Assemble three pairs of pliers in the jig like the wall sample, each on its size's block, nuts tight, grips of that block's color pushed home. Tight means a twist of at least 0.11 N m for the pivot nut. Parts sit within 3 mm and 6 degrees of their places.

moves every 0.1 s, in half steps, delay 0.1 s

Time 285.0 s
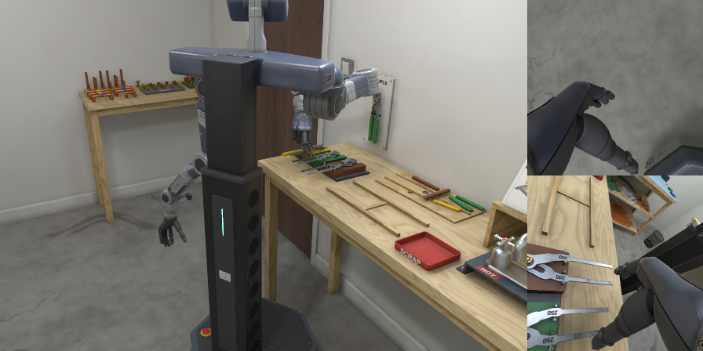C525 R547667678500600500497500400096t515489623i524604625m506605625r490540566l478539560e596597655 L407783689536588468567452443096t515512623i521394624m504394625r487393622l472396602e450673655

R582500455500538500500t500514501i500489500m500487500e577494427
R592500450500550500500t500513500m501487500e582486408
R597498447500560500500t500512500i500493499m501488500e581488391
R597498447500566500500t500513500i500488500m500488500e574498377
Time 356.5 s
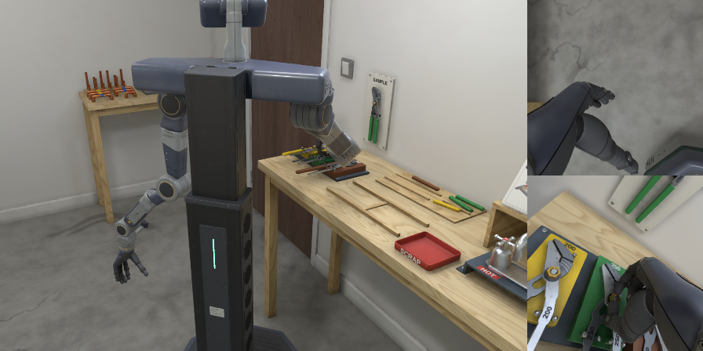C525 R570684700503600501599497515003t518534606i518558608m507545562r490542556l478542551e568643622 L377783625543588478579452461096t515512623i521394624m504394625r487393622l472396602e427673603

R499500498498592499500
R499500498500580500500t501505498i501494497r500501500
R499498496500548500500t500502499i500498499
R499498496t500499500i500501500r500499500
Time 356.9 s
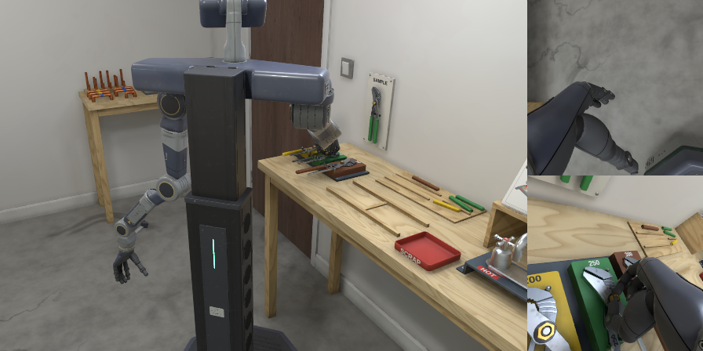C525 R570684700504600499592496461003t517534606i518559608m507545562r490543556l478542551e555634634 L377783625543588478579452461096t515512623i521394624m504394625r487393622l472396602e427673603

R499498496498504499500t500498500i500502500r500499500
R501498496t500496501i499503500
R501498496500500500500t500496501i499504500
Rt500497500i500503500
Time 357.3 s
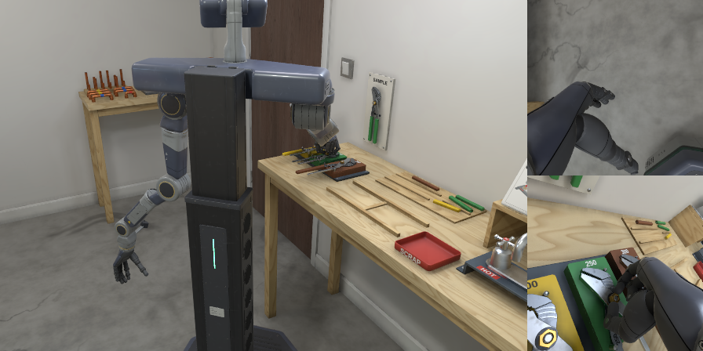C525 R569684700504600498591496460009t517530607i518562608m507545562r490542556l478542551e555633634 L377783625543588478579452461096t515512623i521394624m504394625r487393622l472396602e427673603

Rt500500499i500503499m500499505r500500503l500498504
R502500499500494500500m500499506r500499503l500499503
R502500499500466500500i500501500m500501507r500499507l501498506
R502498499500436500500m500500506l500500503
